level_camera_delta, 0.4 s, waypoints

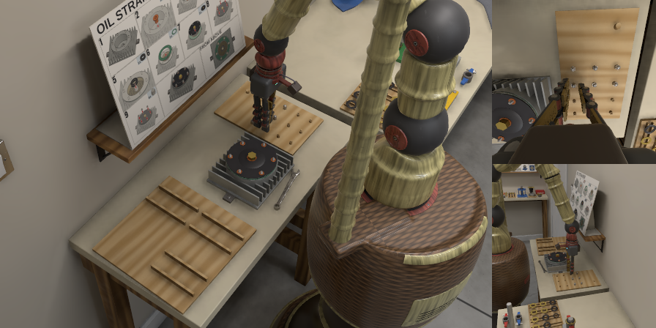R 88 1284 1231, 0 100 1, 57 -1 82, 20. Camera 1329, 2 77 64, 100 -3 0

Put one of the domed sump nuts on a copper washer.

R501515500
